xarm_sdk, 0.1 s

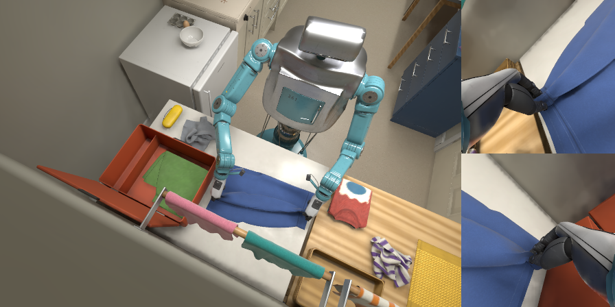R 639 -179 53, 0 0 -100, 100 0 0, 0, tips 16 38 125, 22 52 126, 5 53 125. L 529 233 52, 0 0 -100, -100 0 0, 2, tips 15 -38 125, 21 -54 126, 5 -55 125. Base. Camera 918 -1 1278, -38 -17 -91, -43 90 2
right.set_servo_cartesian([638.7, -178.9, 52.7, -180.0, 0.2, 89.8])
right.set_gripper_position(0)
right.move_thumb(15.6, 38.3, 124.5)
right.move_index(22.1, 51.8, 126.1)
right.move_middle(5.3, 52.8, 124.9)
left.set_servo_cartesian([529.1, 233.1, 52.0, -180.0, 0.0, -90.0])
left.set_gripper_position(16)
left.move_thumb(15.3, -37.6, 125.3)
left.move_index(21.2, -54.3, 125.9)
left.move_middle(4.5, -54.6, 125.5)
base.move(0.0, 0.0, 0.0)

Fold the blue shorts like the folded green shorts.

right.set_servo_cartesian([636.5, -179.1, 57.3, -180.0, 0.2, 89.8])
right.move_thumb(18.8, 69.0, 109.7)
right.move_index(18.6, 30.4, 115.9)
right.move_middle(5.2, 44.1, 120.4)
left.set_servo_cartesian([528.3, 233.0, 54.0, -180.2, 0.1, -90.0])
left.set_gripper_position(0)
left.move_thumb(19.3, -70.9, 109.6)
left.move_index(19.3, -33.7, 116.1)
left.move_middle(4.9, -43.6, 119.9)
base.move(0.1, 0.0, 0.0)
